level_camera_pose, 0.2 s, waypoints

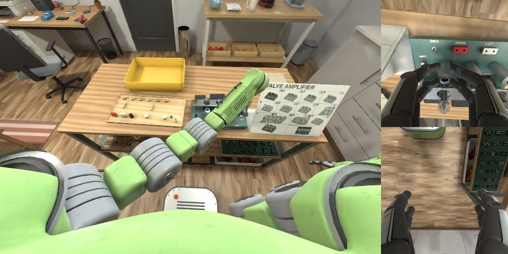R 599 609 95, 0 100 0, 1 0 100, 126, tips 18 -74 147, 18 74 147, -18 74 147, -18 -74 147. L 250 576 454, 0 98 19, -100 0 -1, 17, tips 18 17 146, 18 -16 146, -18 -17 146, -18 19 146. Base. Camera 1478, 0 86 52, 100 0 0
R650652274500600500501500600126t500500500i500500500m500500500r500500500 L562644364500598519400500499017t500500500i500500500m500500500r500500500 B500500500

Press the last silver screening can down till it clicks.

R650653274500600500501500600126 L562641364500598517400500499020t500502501i500497501m500500501r500498501
